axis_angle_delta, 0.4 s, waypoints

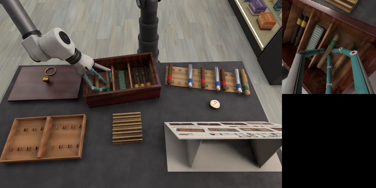R 289 -438 888, 17 37 -91, -38 -83 -41, 20, tips 0 -18 199, 13 9 198, -13 9 198. Base. Camera 775 -543 1541, -45 27 -85, 54 84 -2

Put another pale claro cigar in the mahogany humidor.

position: 0.0 0.0 0.0; rotation: -0.56 -0.21 0.80 0.6; gripper: 2.1; thumb: 0.0 -0.1 0.0; index: 0.1 0.0 0.0; middle: -0.1 0.0 0.0
base: 0.0 0.0 0.0
